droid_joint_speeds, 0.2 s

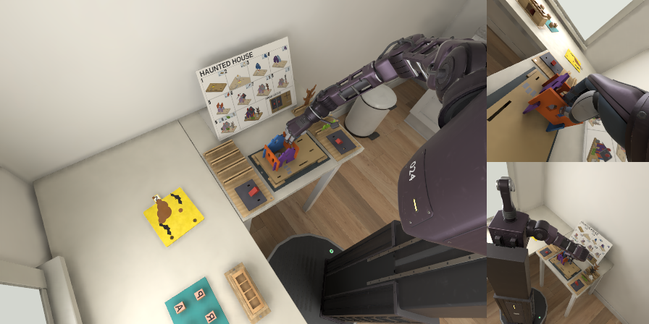R joints -8 63 -44 72 -16 26 45, 298 -367 108, 18 1 -98, 66 74 13, 0, tips 13 33 103, 19 44 105, 5 44 105, -9 36 47, -18 35 43. Torso joints 926. Base. Camera 353 242 921, 10 -50 -86, -97 -25 3

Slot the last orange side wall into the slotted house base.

[0.04, -0.09, -0.02, -0.15, -0.03, 0.07, -0.03, 1.00, 0.000, 0.000, 0.000, 0.000, 0.000, 0.000, 0.000, 0.000, 0.000, 0.000, 0.000, 0.000, 0.000, 0.000, 0.000, 0.000, 0.000, 0.000, 0.00]
